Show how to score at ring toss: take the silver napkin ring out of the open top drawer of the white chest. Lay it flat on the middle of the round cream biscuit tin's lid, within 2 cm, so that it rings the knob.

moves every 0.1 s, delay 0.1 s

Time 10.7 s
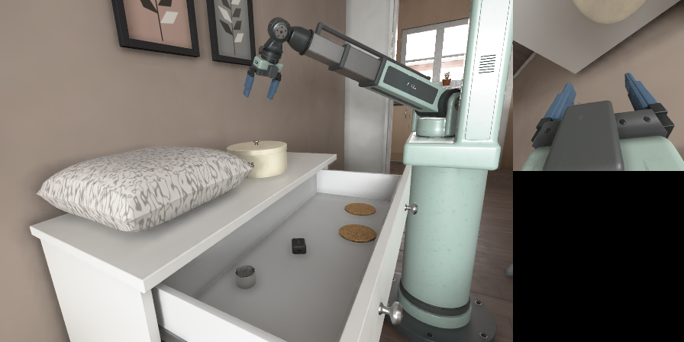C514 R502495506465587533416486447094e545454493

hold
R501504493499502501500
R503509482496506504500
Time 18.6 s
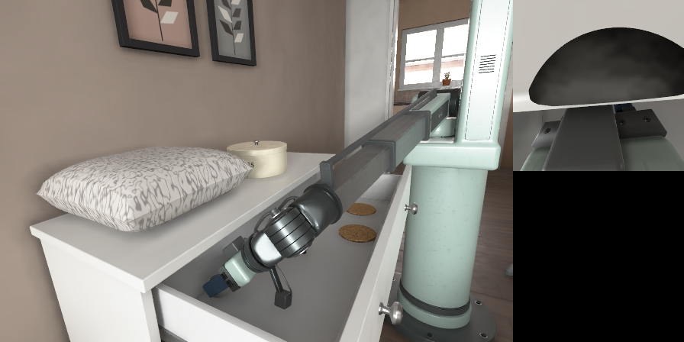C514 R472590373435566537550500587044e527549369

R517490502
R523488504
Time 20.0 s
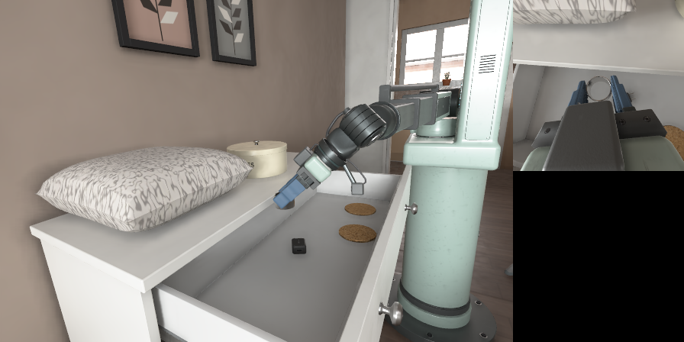C514 R510551395430568521529500596044e567512401

R503466536500488500500
R500468538499488500500
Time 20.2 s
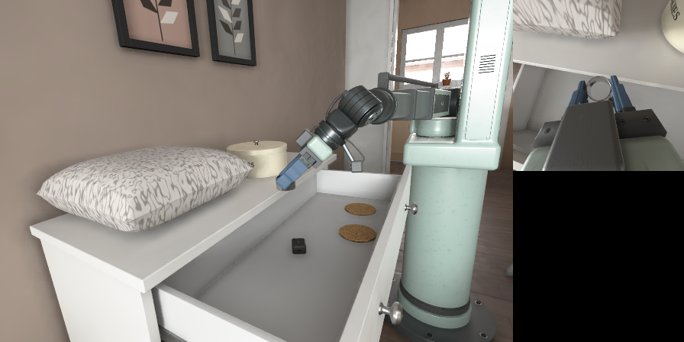C514 R512543402429569515520500598044e570505411

R497472540499489500500
R495474542500489501500
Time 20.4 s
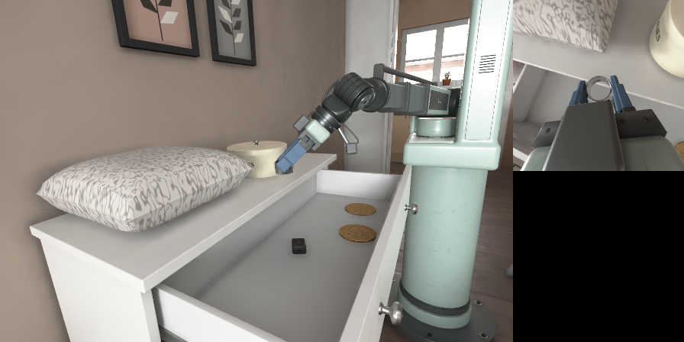C514 R511536410428569508511500599044e571499423

R493476544500489501500
R492479544500489501500
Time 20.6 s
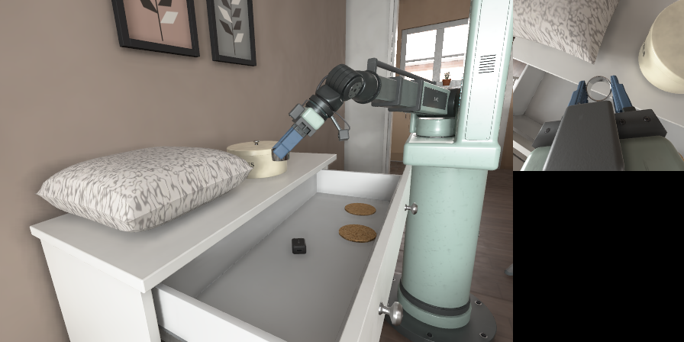C514 R510532417428569503504501600044e571494435

R491482545500489501500
R490485547500489501500
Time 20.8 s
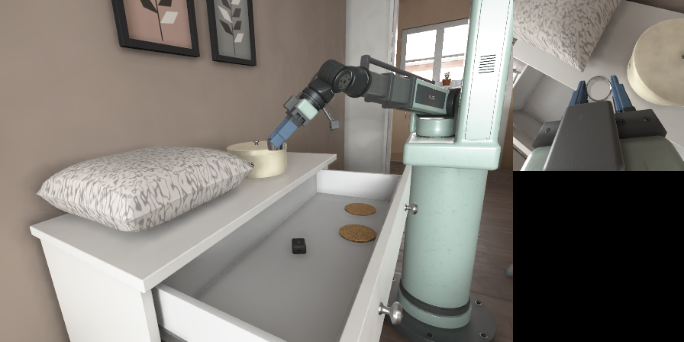C514 R508526429427569495494501600044e570490446

R489487546500489502500
R489489546500489502500
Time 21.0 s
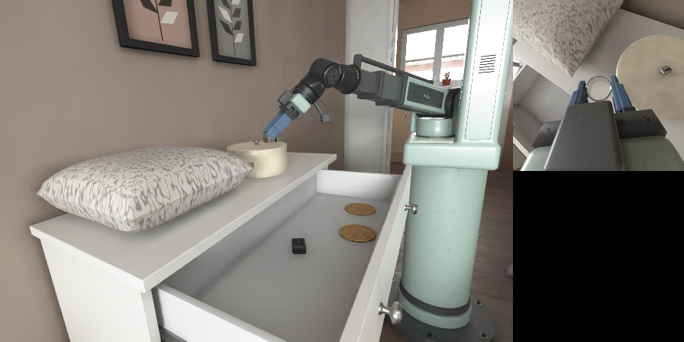C514 R505522439428568488485501599044e568487459

R489491548500490502500
R489493547500492502500
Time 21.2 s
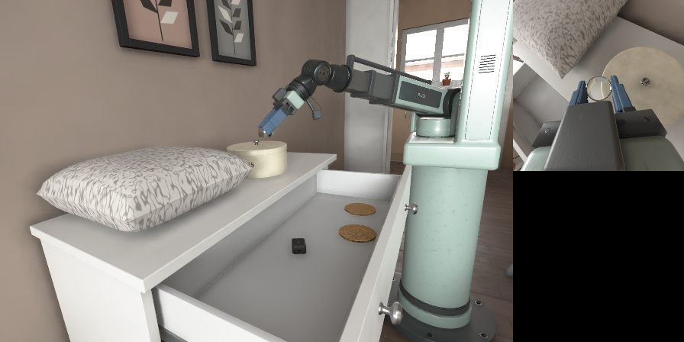C514 R503520450428567482477501597044e566486471

R490496540
R492498531501499501500
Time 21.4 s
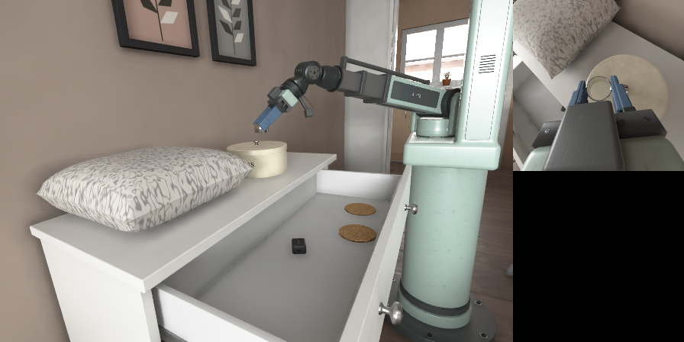C514 R500518460428566477470501595044e564485483

R494499521
R497500512
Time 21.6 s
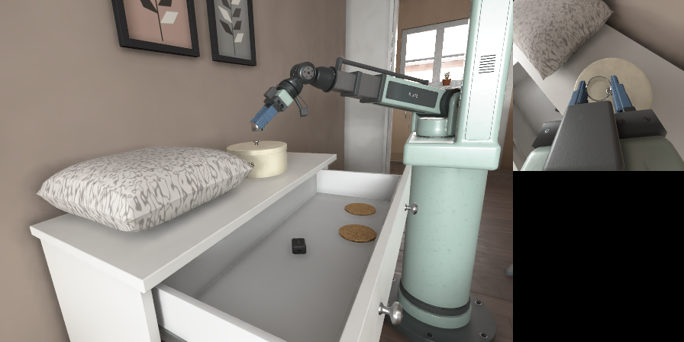C514 R498517467428566476469500595044e562485489

R498501505
R499500502
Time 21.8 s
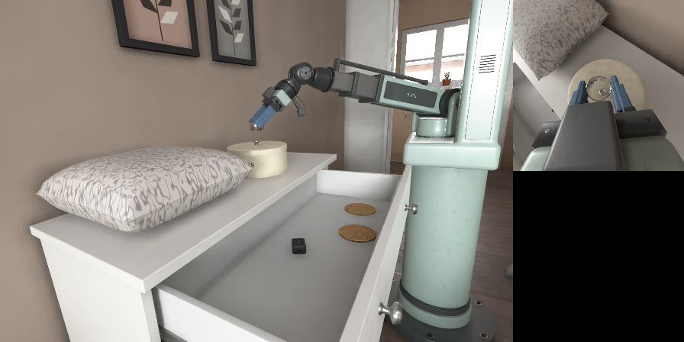C514 R497517470428565477469500595044e561485491

R500500501
hold
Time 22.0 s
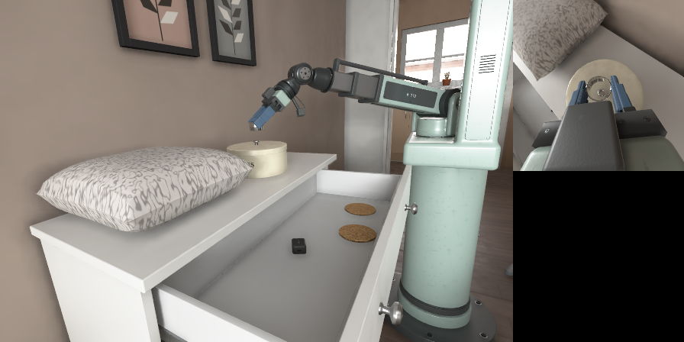C514 R497517470428565477469500595044e561485491

hold
hold
R500507500
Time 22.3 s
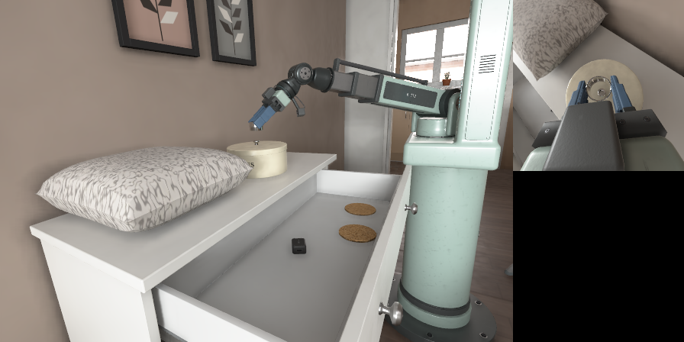C514 R497518471428565477469500595044e561485491

R500515500
R500518500
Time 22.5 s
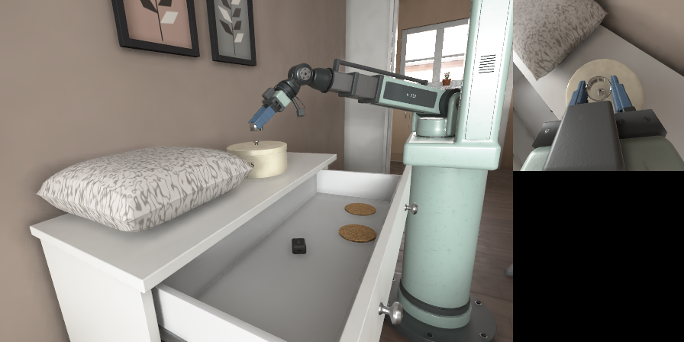C514 R497518471428565477469500595044e561486491

R500517500
R500515500
